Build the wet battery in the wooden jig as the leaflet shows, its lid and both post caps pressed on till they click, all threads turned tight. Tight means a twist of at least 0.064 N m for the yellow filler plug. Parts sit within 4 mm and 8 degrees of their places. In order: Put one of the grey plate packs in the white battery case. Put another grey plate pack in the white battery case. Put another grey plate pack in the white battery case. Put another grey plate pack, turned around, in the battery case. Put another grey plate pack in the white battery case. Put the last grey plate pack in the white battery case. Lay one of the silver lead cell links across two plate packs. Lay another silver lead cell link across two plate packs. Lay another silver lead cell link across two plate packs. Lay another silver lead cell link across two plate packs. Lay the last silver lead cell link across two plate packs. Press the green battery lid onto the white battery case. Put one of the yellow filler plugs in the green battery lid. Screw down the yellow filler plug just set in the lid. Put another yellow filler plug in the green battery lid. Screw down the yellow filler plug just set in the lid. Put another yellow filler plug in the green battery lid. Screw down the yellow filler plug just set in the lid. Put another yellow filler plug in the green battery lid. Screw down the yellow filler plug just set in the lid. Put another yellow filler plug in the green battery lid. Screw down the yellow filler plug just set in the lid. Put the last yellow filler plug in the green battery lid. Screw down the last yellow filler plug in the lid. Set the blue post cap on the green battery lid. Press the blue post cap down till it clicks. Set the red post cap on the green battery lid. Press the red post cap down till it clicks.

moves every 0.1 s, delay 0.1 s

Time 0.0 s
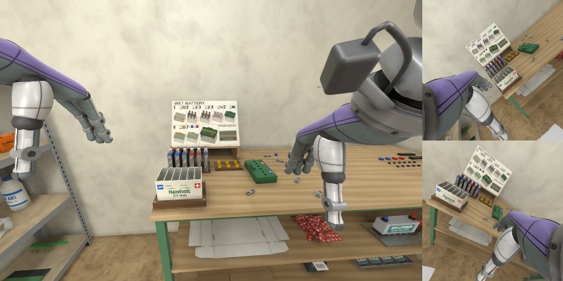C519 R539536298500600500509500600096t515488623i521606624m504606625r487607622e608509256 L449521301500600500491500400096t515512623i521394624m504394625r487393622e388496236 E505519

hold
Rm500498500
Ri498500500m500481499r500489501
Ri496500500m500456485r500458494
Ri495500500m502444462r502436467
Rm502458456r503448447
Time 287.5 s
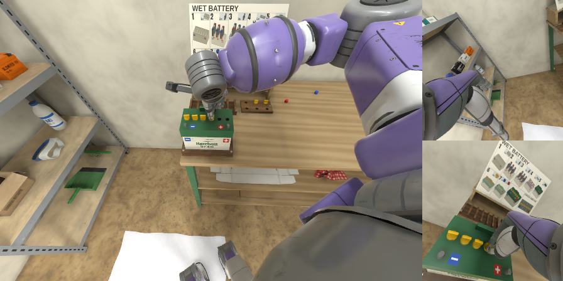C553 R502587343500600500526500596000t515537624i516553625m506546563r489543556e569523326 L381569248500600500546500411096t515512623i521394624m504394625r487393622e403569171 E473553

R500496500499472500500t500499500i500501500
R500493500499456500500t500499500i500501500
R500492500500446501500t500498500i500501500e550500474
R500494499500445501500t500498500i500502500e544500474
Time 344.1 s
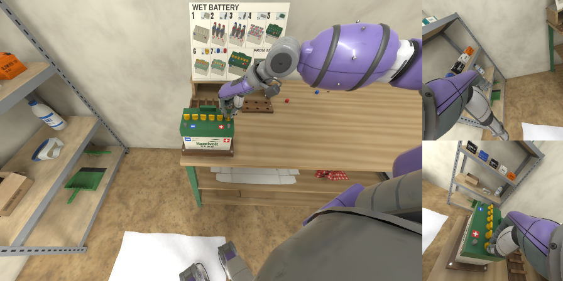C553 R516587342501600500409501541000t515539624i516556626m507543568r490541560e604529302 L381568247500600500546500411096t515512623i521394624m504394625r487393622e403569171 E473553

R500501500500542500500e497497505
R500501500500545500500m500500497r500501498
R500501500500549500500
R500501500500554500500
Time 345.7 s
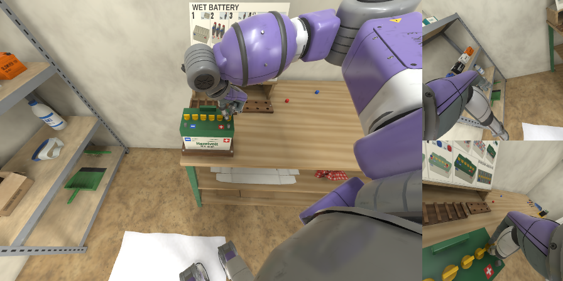C553 R516587342500600500584500555000t510538624i517554625m507545562r490543556e567522326 L381568247500600500546501411096t515512623i521394624m504394625r487393622e403569171 E473553

hold
hold
hold
R500499500500492500500t506509498i500493498e504494498
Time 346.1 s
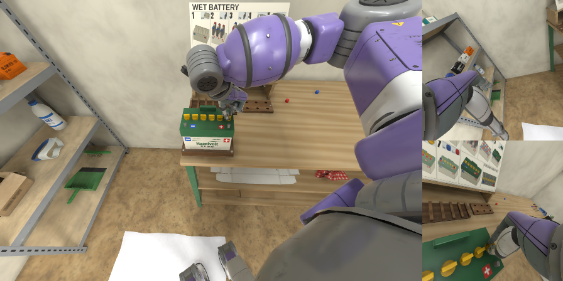C553 R516587342500600500580500561000t511538624i517554625m507545562r490543556e568523326 L381568247500600500546500411096t515512623i521394624m504394625r487393622e403569171 E473553

R500499500500485500500t501501500i500499500e509488497
R500496500500481500500t500499500i500501500
R500493500499483500500t500499500i500502500
R500491500500489500500t500498499i500502499
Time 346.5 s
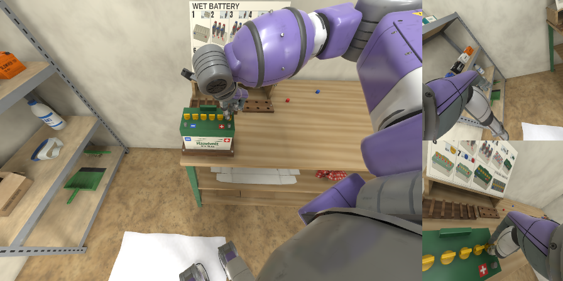C553 R517585342500600500565500576000t511536625i517556626m507545562r490543556e572519324 L381567247500600500546500411096t515512623i521394624m504394625r487393622e403569171 E473553

R500491500t500497500i500503500
R500488500t501495500i499506500m500500502r500498504
R500485500t503496500m500499507r500499505
R500486500m500499505r500499505
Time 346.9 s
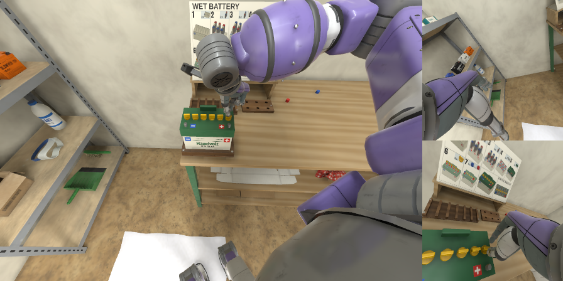C553 R516580342500600500560500580005t512533624i517560626m507545563r490542558e575517323 L381567247500600500546500411096t515512623i521394624m504394625r487393622e403569171 E473553

R500490500m499499507r500499506
R500495500m499501504
Rt501500500i499500500r500499504
R500500500m500500502
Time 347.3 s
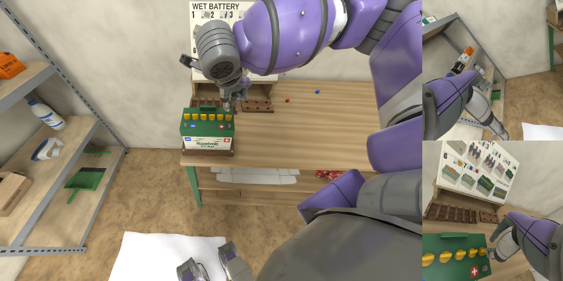C553 R517576342500600500560500580007t514531624i516562626m506544571r490540565e575516322 L381568247500600500546500411096t515512623i521394624m504394625r487393622e403569171 E473553

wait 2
Rm500500502 B501497500
B501493500
Rm500500501 B502488500
B503483501
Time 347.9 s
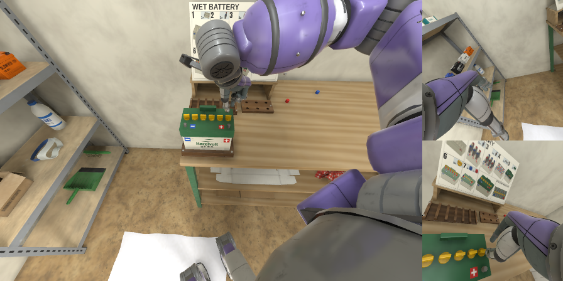C553 R517576342500600500560500580007t515531624i515563626m506544574r490540566e576516322 L381568247500600500546500411096t515512623i521394624m504394625r487393622e403569171 E473553

B505478501
B505473501
B506470501
B506468501
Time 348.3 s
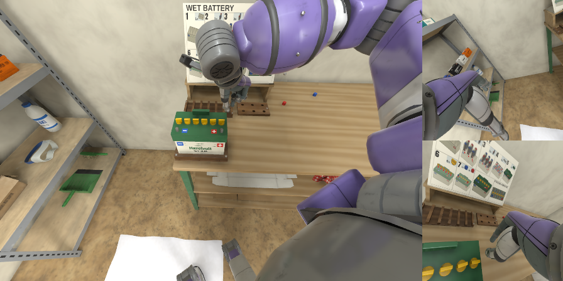C553 R517576342500600500560500580007t515531624i515562626m506544574r490540566e575516322 L381568247500600500546500411096t515512623i521394624m504394625r487393622e403569171 E473553

B507465501
B507463501
B507463501
B507463501
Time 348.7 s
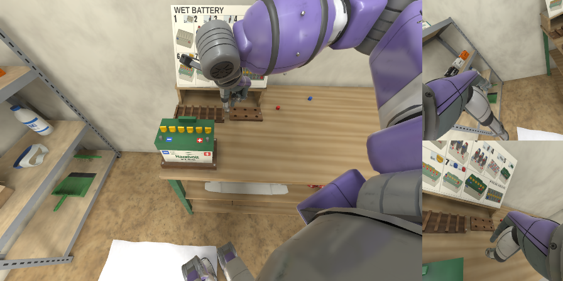C553 R517576342500600500560500580007t515531624i515562626m506544574r490540566e575516322 L381568247500600500546500411096t515512623i521394624m504394625r487393622e403569171 E473553

B507464502
B507464502
B507467501
B506469501
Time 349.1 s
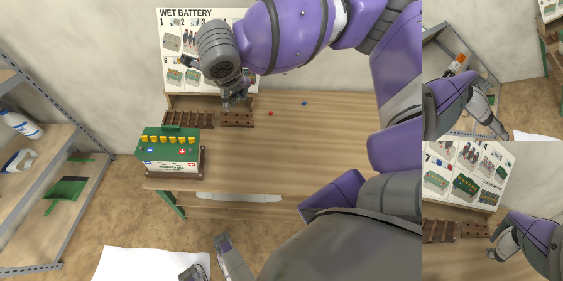C553 R516576342500600500560500580007t515531624i515562626m506544574r490540566e575516322 L381567247500600500546500411096t515512623i521394624m504394625r487393622e403569171 E473553

B505472501
B504476501
B504480500
B503484500
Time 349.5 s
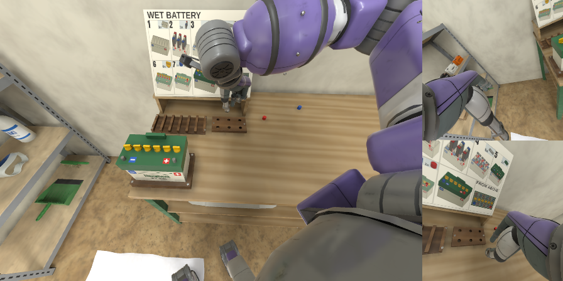C553 R516576342500600500560500580007t515531624i515562626m506544574r490540566e575516322 L381567247500600500546500411096t515512623i521394624m504394625r487393622e403569171 E473553

B502489500
hold
hold
hold
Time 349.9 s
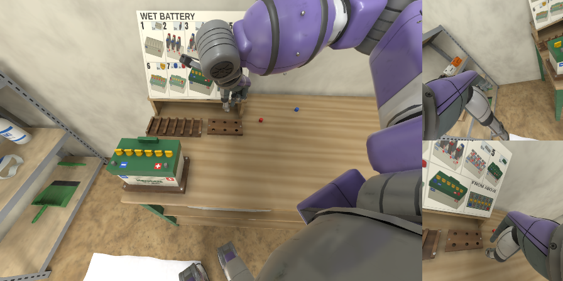C553 R516577342500600500560500580007t515531624i515562626m506544574r490540566e575516322 L381567247500600500546500411096t515512623i521394624m504394625r487393622e403569171 E473553

hold
hold
Rt500499501i500501500e499494498 Le504497498
R501496500t500495501i500505500
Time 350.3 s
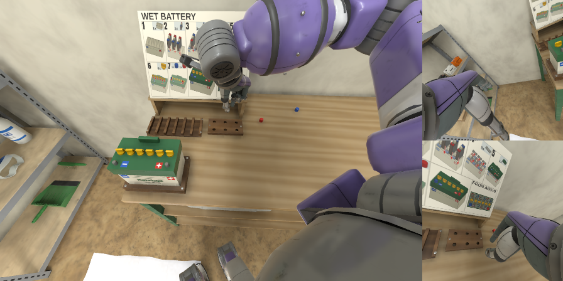C553 R517576342500600500560500580007t515531624i515562626m506544574r490540566e575516322 L381568247500600500546500411096t515512623i521394624m504394625r487393622e403569171 E473553

R502492501t500495500
R509494505
R517491510
R528499515
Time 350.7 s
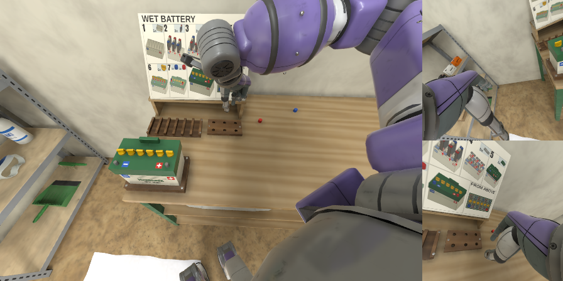C553 R518576344500600500560500580014t515527624i515567626m506544574r490540566e577516322 L381570248500600500546500411096t515512623i521394624m504394625r487393622e404570171 E473553

R536508519500499500500
R542515523
R544519524500499500500
R545521524e533512476
